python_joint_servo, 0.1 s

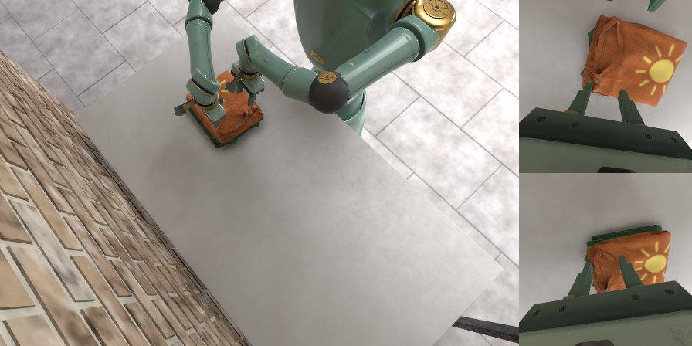R joints 80 13 -78 70 107 -117 -83, 552 -77 961, 4 -9 -100, -5 -100 8, 47. L joints 101 0 -111 96 104 -79 118, 417 -66 951, 19 -5 -98, -6 -100 4, 48. Torso joints 362. Base. Camera 729 443 1979, -15 -26 -95, -74 67 -6
right.servo_j([1.396, 0.219, -1.358, 1.227, 1.870, -2.048, -1.442])
right.gripper.move(0.047)
left.servo_j([1.761, -0.003, -1.940, 1.670, 1.806, -1.382, 2.060])
left.gripper.move(0.048)
torso.move(0.362)
base.move(0.000, 0.000, 0.000)

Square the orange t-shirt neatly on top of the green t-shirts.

right.servo_j([1.381, 0.191, -1.353, 1.181, 1.870, -2.026, -1.436])
right.gripper.move(0.045)
left.servo_j([1.754, 0.005, -1.975, 1.682, 1.764, -1.389, 2.062])
